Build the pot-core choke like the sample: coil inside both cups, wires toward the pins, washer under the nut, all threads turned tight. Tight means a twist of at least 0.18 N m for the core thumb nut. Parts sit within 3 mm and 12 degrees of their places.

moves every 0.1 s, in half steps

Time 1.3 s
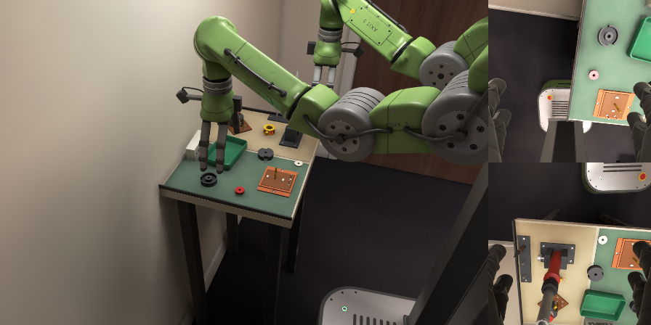C540 R556641493500600500476500403126t518426647i518574647m482574647r482426647e612601444 L488641430500600500524500597126t518574647i518426647m482426647r482574647e546594382

R501498498 L501498498
hold
Re497512503 Le499498502
hold
L503500497
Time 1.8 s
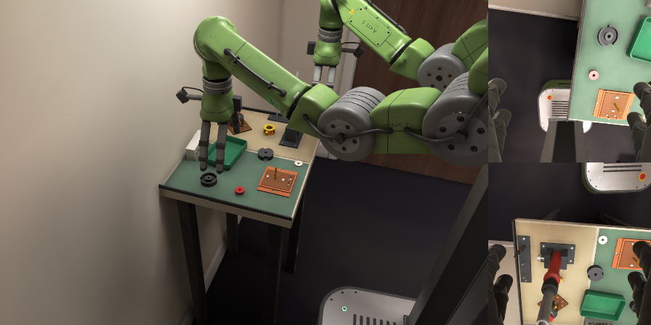C540 R556641493500600500476500403126t518426647i518574647m482574647r482426647e611602444 L488641430500600500524500597126t518574647i518426647m482426647r482574647e546593382

hold
R503500497
hold
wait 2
B501496498
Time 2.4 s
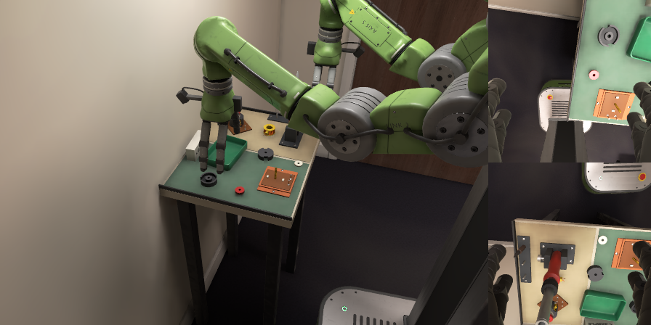C540 R556641492500600500476500403126t518426647i518574647m482574647r482426647e611602444 L488641430500600500524500597126t518574647i518426647m482426647r482574647e546593382

B504486495
B507473490
B510462486
B512452483
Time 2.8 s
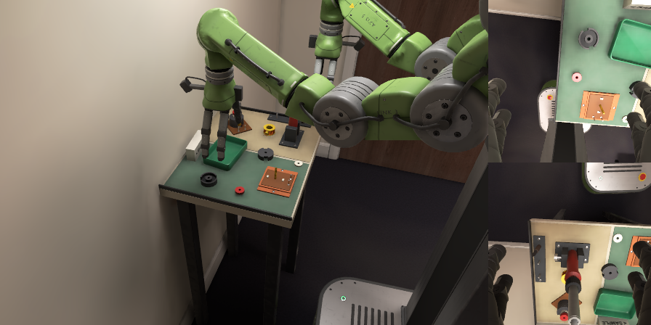C540 R559640505500600500473500404126t518426647i518574647m482574647r482426647e612602454 L489641445500600501527499596126t518574647i518426647m482426647r482574647e546593393

B514446481
B514444480
B513446480
B512451481
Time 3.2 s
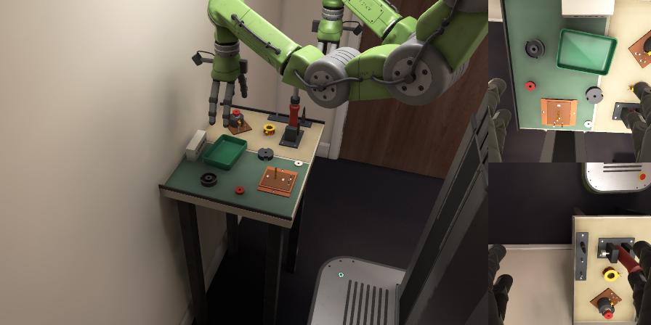C540 R566641534500600499467499405126t518426647i518574647m482574647r482426647e616602477 L492641477500600500532500595126t518574647i518426647m482426647r482574647e546593420

B510459484
B508469488
B505481493
hold
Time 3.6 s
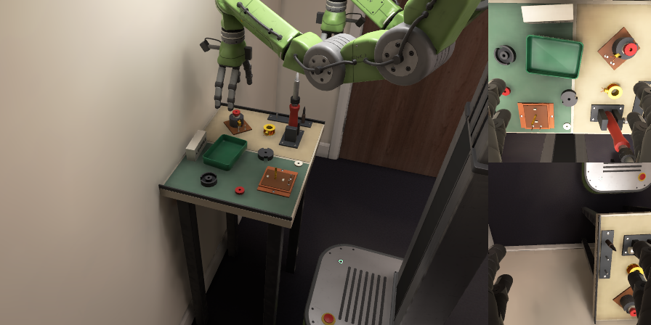C540 R570641547500600499465499406126t518426647i518574647m482574647r482426647e619602491 L495641493500600500535500594126t518574647i518426647m482426647r482574647e547594436

hold
hold
hold
hold
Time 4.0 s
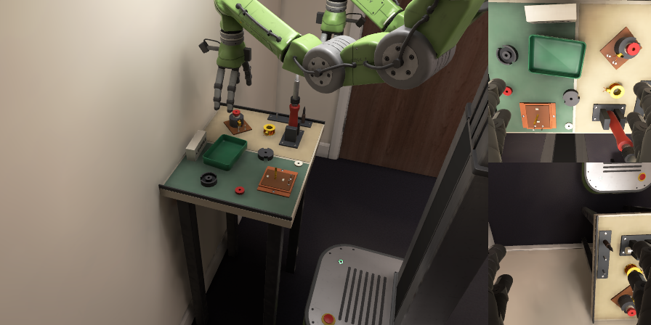C540 R569640544500600500465500406126t518426647i518574647m482574647r482426647e619602491 L495641490500600500535500594126t518574647i518426647m482426647r482574647e547594436

hold
hold
hold
hold
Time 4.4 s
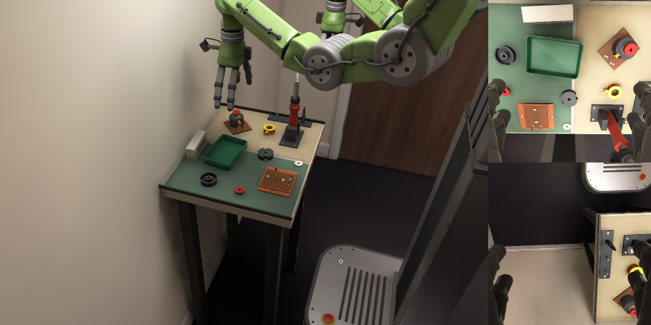C540 R570641546500600500465500406126t518426647i518574647m482574647r482426647e619602491 L495641492500600500535500594126t518574647i518426647m482426647r482574647e547593437

hold
L498502492500498500500t500495500i500505500m500505500r500495500
L497506491500496500500t500490500i500510500m500510500r500490500
L494514484500492500500t500488500i500512500m500512500r500488500
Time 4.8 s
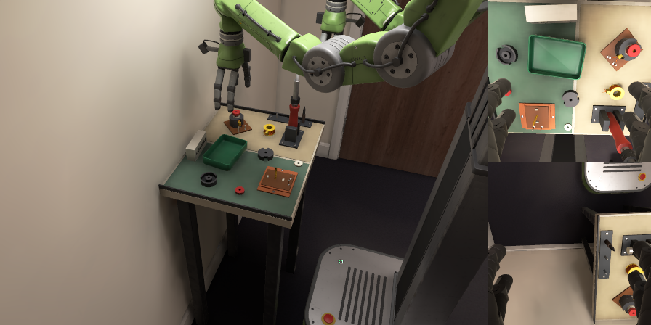C540 R570641545500600500465500406126t518426647i518574647m482574647r482426647e619602491 L494642491500600500534500594121t518569647i518431647m482431647r482569647e547594437

L491520474500488500500t500490500i500511500m500511500r500489500
L486528464500482500500t500493500i500511500m500511500r500489500
L479534455500476500500t500495500i500511500m500511500r500489500
L476544446500466500500t500495500i500511500m500511500r500489500
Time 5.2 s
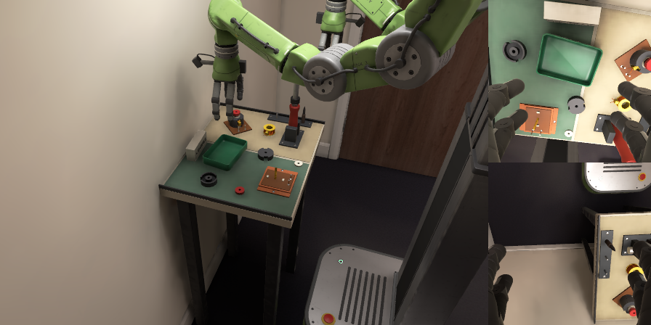C540 R570641546500600500465500406126t518426647i518574647m482574647r482426647e619602491 L490648483501600500520500598094t518557647i518447647m482447647r482553647e547597433

L472550438500458500500t500494500i500511500m500511500r500489500
L471554435499454502500t500493500i500511500m500511500r500489500
L470554437501452503500t500492500i500511500m500511500r500489500
L470556437501450503500t500491500i500512500m500512500r500488500
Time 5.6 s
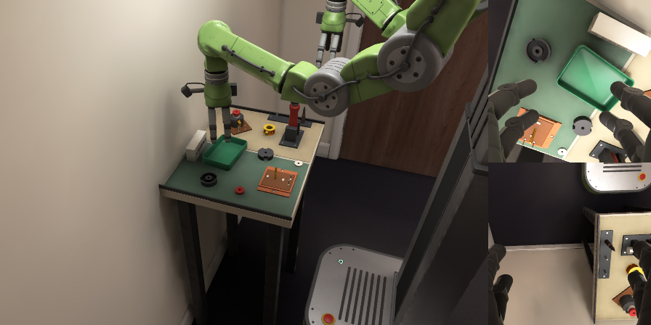C540 R570641545500600500465500406126t518426647i518574647m482574647r482426647e619602491 L484660470500600500486500599072t518548647i518460647m482460647r482540647e547602427

L470556437500452500500t500491500i500511500m500511500r500489500
L474554442500456500500t500491500i500505500m500505500r500495500
L477550448500462500500t500491500i500504500m500504500r500496500
L481546456499470502500t500497500
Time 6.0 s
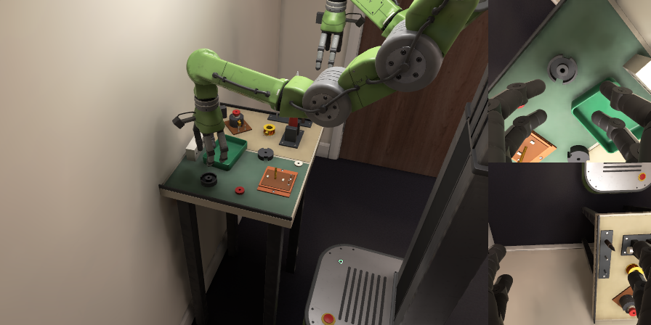C540 R570641545500600500465500406126t518426647i518574647m482574647r482426647e619602491 L478671459501600500457500591053t518537647i518467647m482467647r482533647e546604422

L484540466499478502500t500492499i500515497m500515497r500485497
L491534477499486502500t500498500i500501500m500501500r500499500
L494528487502490501500t500495500
L499520494i500494501m500494501r500506501
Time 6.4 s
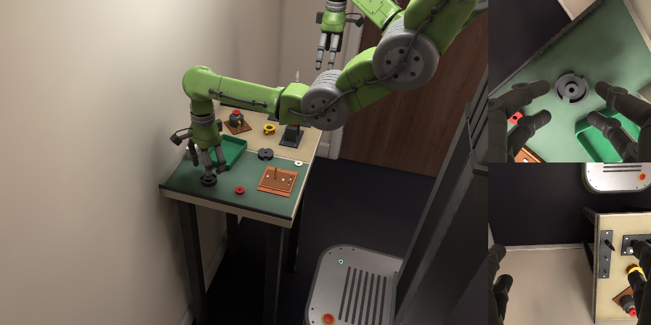C540 R570641545500600500465500406126t518426647i518574647m482574647r482426647e619602491 L476677455501600500449500586045t518533647i518472646m482472646r482528646e544605420

L499512497
hold
hold
hold
L503500499
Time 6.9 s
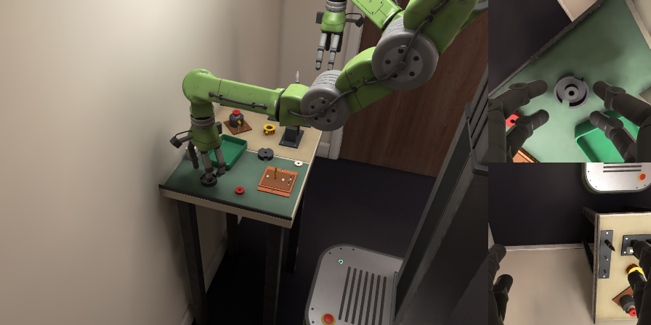C540 R570641545500600500465500406126t518426647i518574647m482574647r482426647e619602491 L476679455500600500448500586046t518531647i518469647m482469647r482531647e544606420

hold
L503504499
L503510502
L503522502
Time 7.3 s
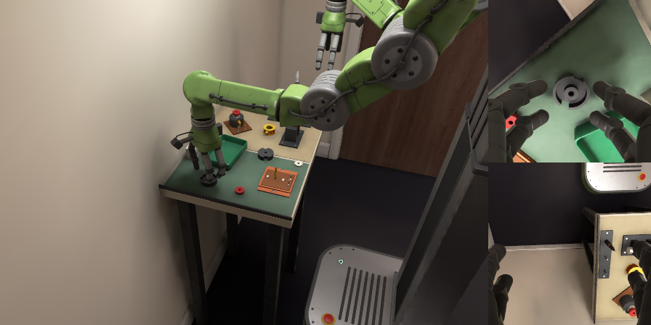C540 R570641545500600500465500406126t518426647i518574647m482574647r482426647e619602491 L476680455500600500448500586046t518531647i518469647m482469647r482531647e544606420

L503532502
L502532501
L502526501
L503516499
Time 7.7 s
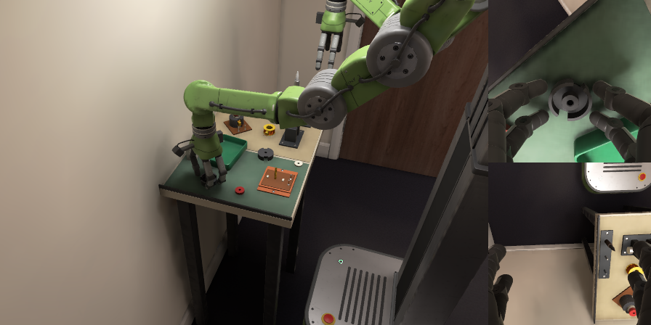C540 R570641545500600500465500406126t518426647i518574647m482574647r482426647e619602491 L476687456501600500448500586046t518531647i518469647m482469647r482531647e543605421

L503510499
hold
L501500498
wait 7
Lt500495500i500505500m500505500r500495500
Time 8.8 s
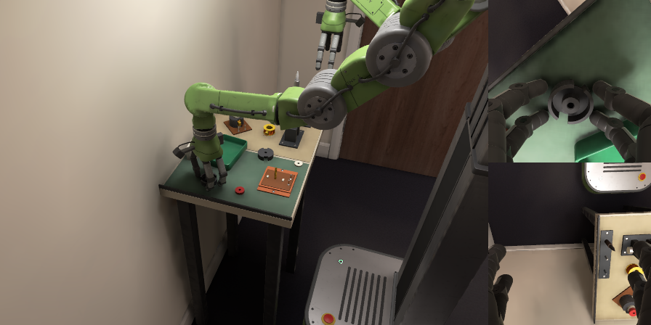C540 R570641545500600500465500406126t518426647i518574647m482574647r482426647e619602491 L477688456500600500449500586046t518531647i518469647m482469647r482531647e543605421

L503498499
Lt500494500i500505500m500505500r500495500
Lt500495500i500505500m500505500r500495500
L501498498t500494500i500505500m500505500r500495500
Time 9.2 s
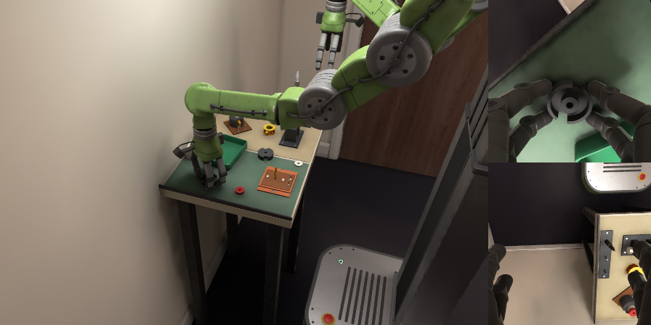C540 R570641545500600500465500406126t518426647i518574647m482574647r482426647e619602491 L477688456500600500449500586034t518525647i518474647m482475647r482525647e543606421

Lt500499500i500505500m500505500r500495500
Lt500497499i500503499m500503499r500497499
Lt500493497i500509497m500509497r500491497
Lt500491497i500511496m500511496r500489496
hold
L501494498
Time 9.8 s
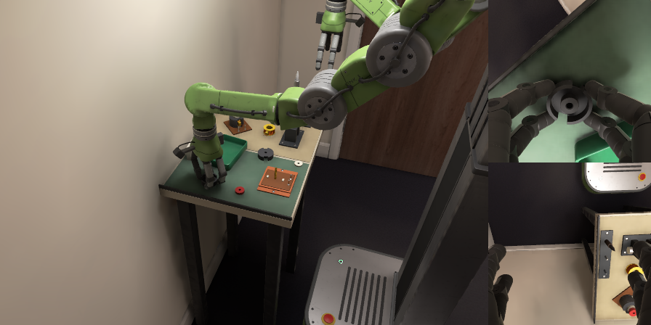C540 R570641545500600500465500406126t518426647i518574647m482574647r482426647e619602491 L477688456500600500449500586029t519523646i518477646m482477646r482523646e543606421

L501488498
L506478499500502500500
L514468500500504500500
L534464499500508500500
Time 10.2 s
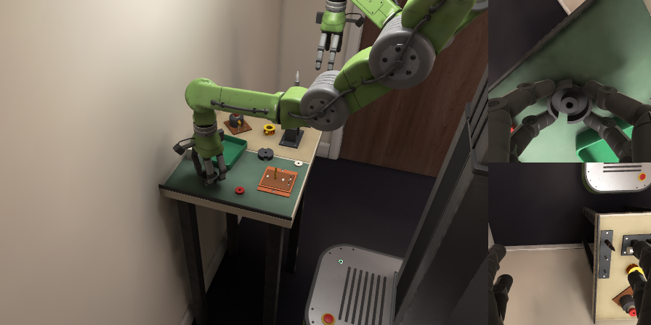C540 R570641545500600500465500406126t518426647i518574647m482574647r482426647e619602491 L478684456500600500450500586029t519522646i518477646m482477646r482523646e545606420

L553464499500514500500t499492498i500511497m500511497r500489497
L575466499498522499500t499491497i500513496m500513496r500487496
L592464499498530499500t499490497i500514496m500514496r500486496
L605464500500534500500
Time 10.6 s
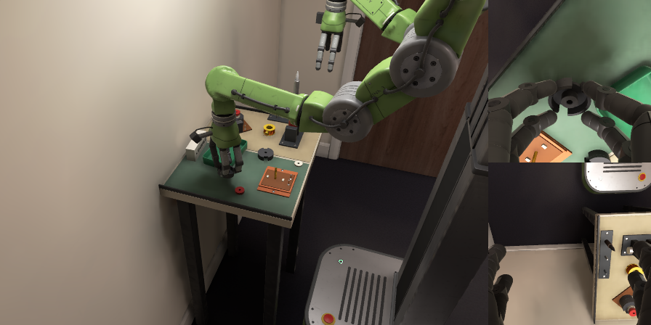C540 R570641545500600500465500406126t518426647i518574647m482574647r482426647e619602491 L492677456500600500463500593026t519521646i518479646m482479646r482521646e558610416

L611466499500538500500
L611472499498536499500
L601478500499532497500
L585488502499524497500
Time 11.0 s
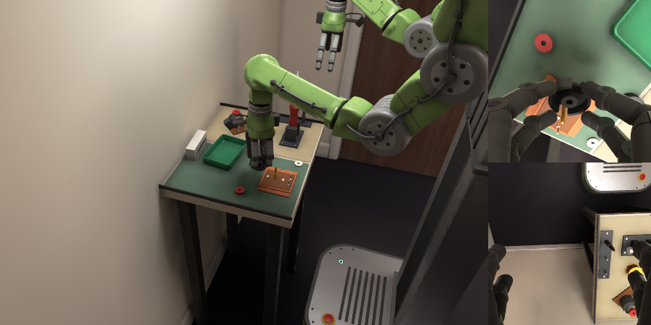C540 R570641545500600500465500406126t518426647i518574647m482574647r482426647e619602491 L513671456499600500486500599025t519521646i518479646m482479646r482521646e574613408

L568500499501518498500
L546512499501512498500
L523516498
L506514499
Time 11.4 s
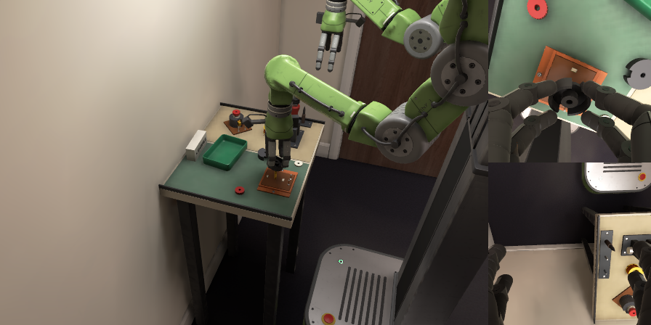C540 R570641545500600500465500406126t518426647i518574647m482574647r482426647e619602491 L523672456500600500495500600025t519521646i518479646m482479646r482521646e579613403

hold
hold
L501500498
hold
L501494498
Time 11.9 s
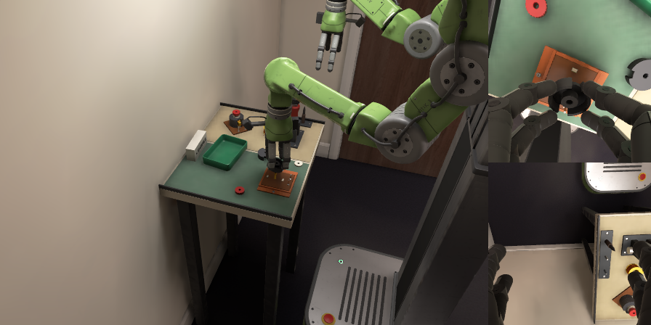C540 R570641545500600500465500406126t518426647i518574647m482574647r482426647e619602491 L523673456500600500495500600025t519521646i518479646m482479646r482521646e579613403

L501484498
L489480505500508500500
L466486516500524500500
L442502526500542500500
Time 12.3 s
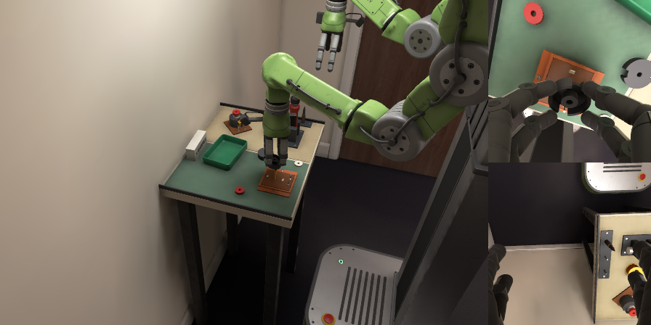C540 R570641545500600500465500406126t518426647i518574647m482574647r482426647e619602491 L520671457500600500502500600025t519521646i518479646m482479646r482521646e577613406

L425524534500558500500
L427542533500560500500
L442546526499550502500
L466542516501532503500
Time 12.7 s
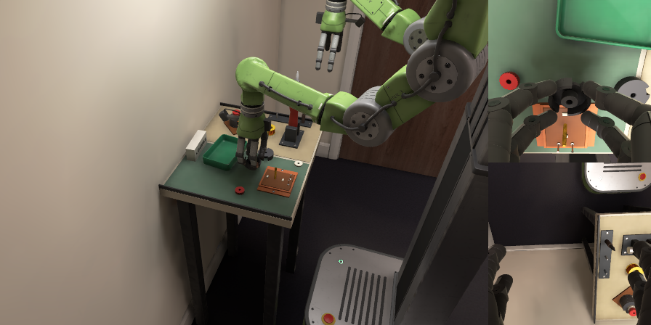C540 R569641546500600500465500406126t518426647i518574647m482574647r482426647e619602491 L506678464501600499540500592025t519521646i518479646m482479646r482521646e565611415

L488530507502516501500
L501522498
L502514497
L502514497
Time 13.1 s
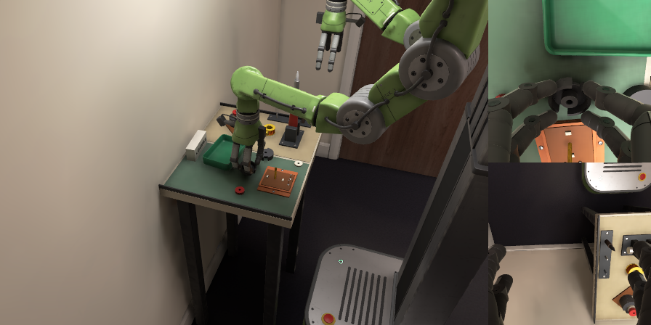C540 R570641545500600500465500406126t518426647i518574647m482574647r482426647e619602491 L504683465501600499546500589025t519521646i518479646m482479646r482521646e563611416

L500512500
L500512500
L501510498
hold
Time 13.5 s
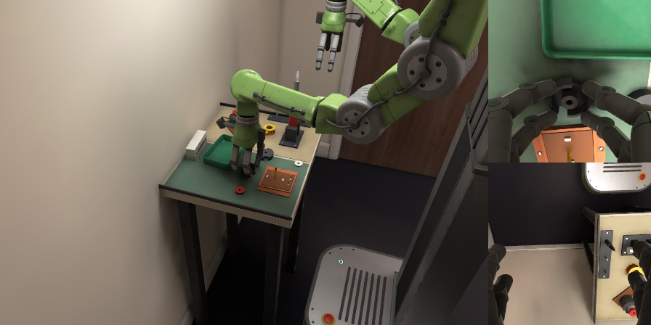C540 R570641545500600500465500406126t518426647i518574647m482574647r482426647e619602491 L504685465501600500546500589026t519521646i518479646m482479646r482521646e563611417

hold
hold
Lt500494498i500510497m500510497r500491497
Lt500498499i500503499m500503499r500497499
Lt500501500i500499500m500499500r500501500
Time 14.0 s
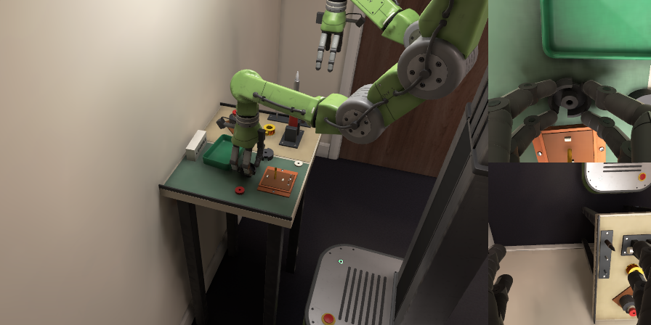C540 R570641545500600500465500406126t518426647i518574647m482574647r482426647e619602491 L504685465501600500546500589026t519521646i518479646m482479646r482521646e563611417

Lt500501500i500499500m500498500r500501500
L504506498t500502500i500498500m500497500r500502500
Lt500502500i500498500m500496501r500503501
Lt499506500i500494500m500493501r500508501
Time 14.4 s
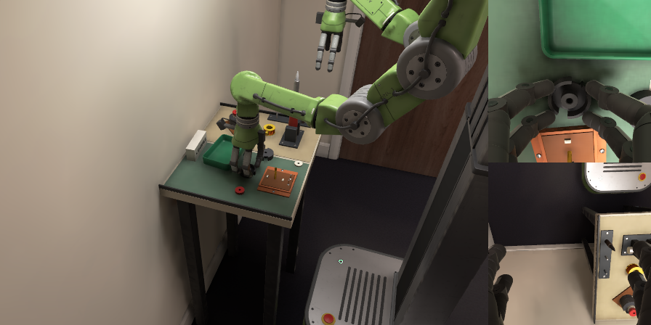C540 R570641545500600500465500406126t518426647i518574647m482574647r482426647e619602491 L504686465501600500546500589031t519524646i518476646m482477646r482522646e563612417

Lt499508500i500492500m500493500r500510500
Li500492500m500494500r500508500
Lt500503500i500497500r500504500
Lr500501500
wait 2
L500502500
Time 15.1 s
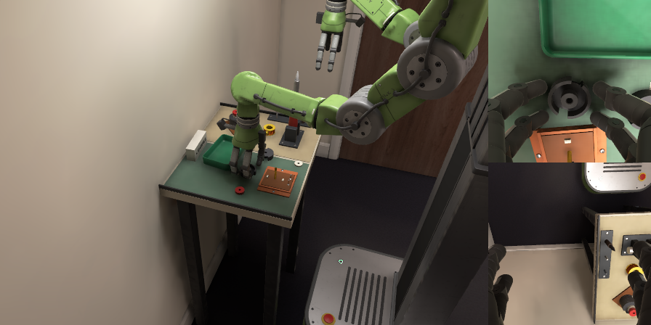C540 R570641545500600500465500406126t518426647i518574647m482574647r482426647e619602491 L504686465501600500546500589046t518531646i518469646m482469646r482531646e563612417

L500508500
L500510500
L501508498
hold
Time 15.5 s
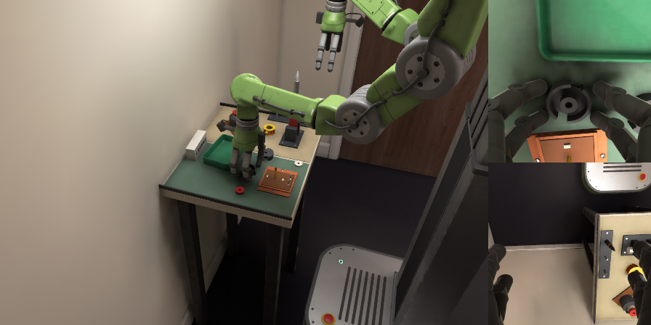C540 R570641545500600500465500406126t518426647i518574647m482574647r482426647e619602491 L504688465501600500546500589046t518531646i518469646m482469646r482531646e562612417

hold
hold
Lt500496500i500504500m500504500r500496500
hold
Lt500496500i500504500m500504500r500496500
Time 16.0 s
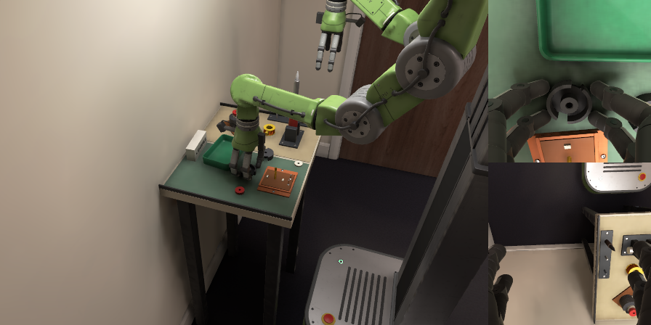C540 R570641545500600500465500406126t518426647i518574647m482574647r482426647e619602491 L504688465501600500546500589040t518528646i518472646m482472646r482528646e562612417

Lt500496500i500504500m500504500r500496500
Lt500496500i500504500m500504500r500496500
Lt500496500i500504500m500504500r500496500
Lt500496500i500504500m500499500r500496500
Lt500501500i500499500m500500501r500500501
Lt500497499i500505499m500506499r500495499
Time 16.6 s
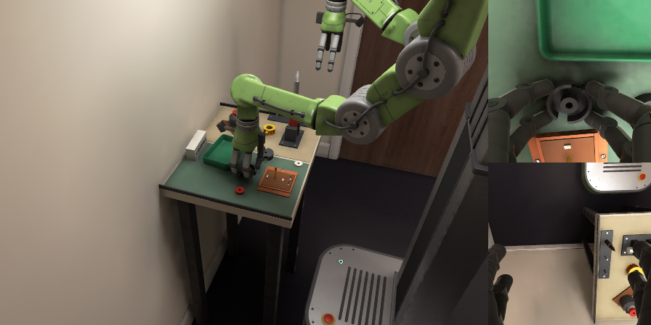C540 R570641545500600500465500406126t518426647i518574647m482574647r482426647e619602491 L504688465500600500546500589033t518524646i518475646m482474647r482525647e562612417

Lt500493498i500511497m500513497r500489497
L501496498
L501490498i500509497m500510497r500491497
L504478498502496501500r500490497
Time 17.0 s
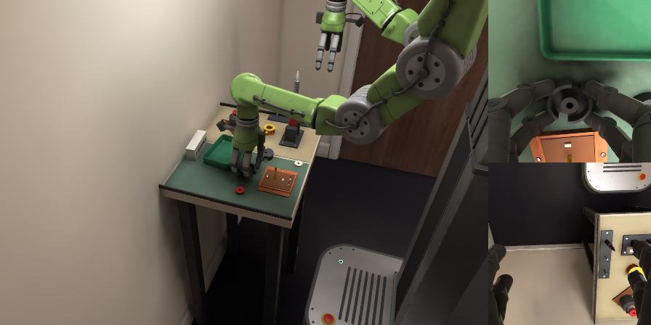C540 R570641545500600500465500406126t518426647i518574647m482574647r482426647e619602491 L504687465500600500546500589029t519523646i518477646m482477646r482523646e563612417

L511466495500492500500m500510497
L524454489500482500500i500509498
L539450481500468500500t500492497i500510497m500512496r500488496
L557450473500456500500t500491497i500512496m500513495r500487495
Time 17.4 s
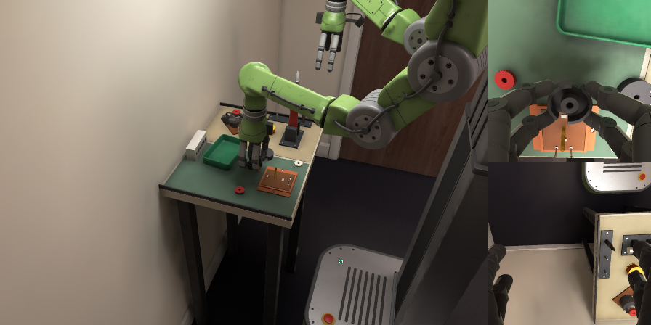C540 R570641545500600500465500406126t518426647i518574647m482574647r482426647e619602491 L508679463500600500534500594029t519523646i518477646m482477646r482523646e567612413

L567452468500450500500i500513496m500514495r500486495
L567462468498454499500r500487496
L555478472498464499500m500513496
L538498482498478499500
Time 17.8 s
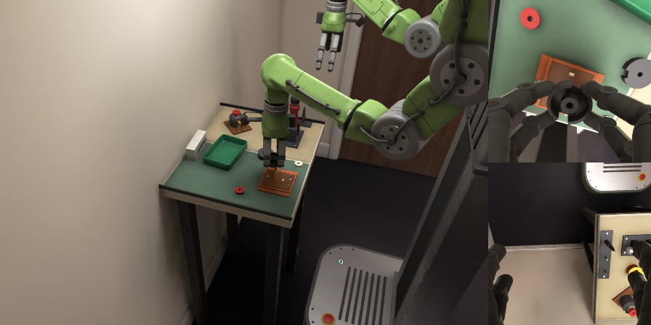C540 R570641545500600500465500406126t518426647i518574647m482574647r482426647e619602491 L522671456500600500502500600029t519522646i518477646m482477646r482523646e578613405

L518512491500490500500
L507514497
hold
hold
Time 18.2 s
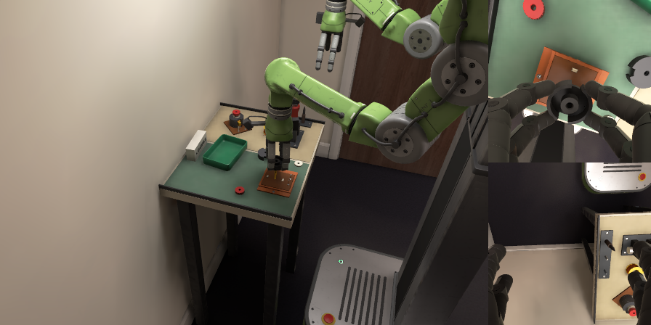C540 R570641545500600500465500406126t518426647i518574647m482574647r482426647e619602491 L523673456500600500499500600029t519522646i518477646m482477646r482523646e580613403

hold
L501502498
L499506497
L501512496
L502516497
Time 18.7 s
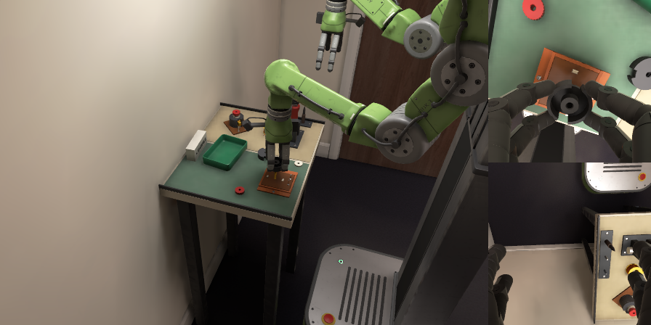C540 R570641545500600500465500406126t518426647i518574647m482574647r482426647e619602491 L523675456500600500499500600029t519522646i518477646m482477646r482523646e580613403

L503524499
L500528500
L501532498
L501530498
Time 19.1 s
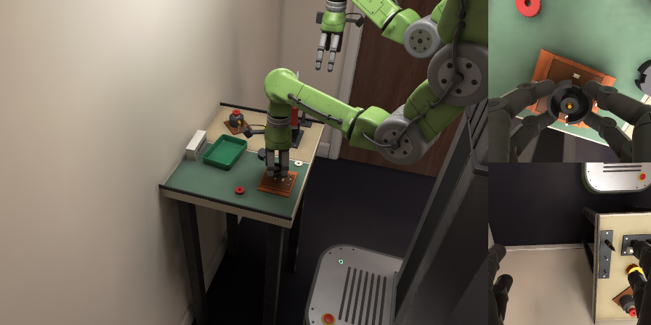C540 R570641545500600500465500406126t518426647i518574647m482574647r482426647e619602491 L523680455500600500499500600029t519522646i518477646m482477646r482523646e579614403

L503526499
L503520499
L501514498
L501508498
